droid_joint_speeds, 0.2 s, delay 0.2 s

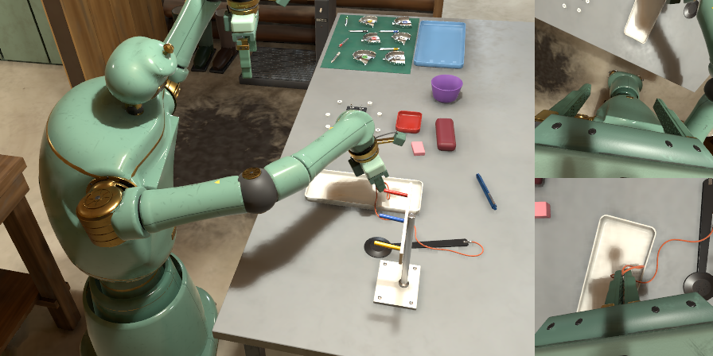R joints 114 -2 -96 50 -116 86 -170, 703 25 58, 33 11 -94, 31 -95 -1, 4. L joints 162 24 -94 85 -96 144 -168, 399 103 375, 0 0 -100, 0 -100 0, 110. Torso joints 178. Camera 581 -1082 1051, -11 75 -65, 99 8 -8

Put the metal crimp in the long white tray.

[-0.08, -0.06, -0.01, -0.17, 0.01, -0.07, -0.07, 1.00, 0.00, 0.00, 0.00, 0.00, 0.00, 0.00, 0.00, 0.00, 0.000]
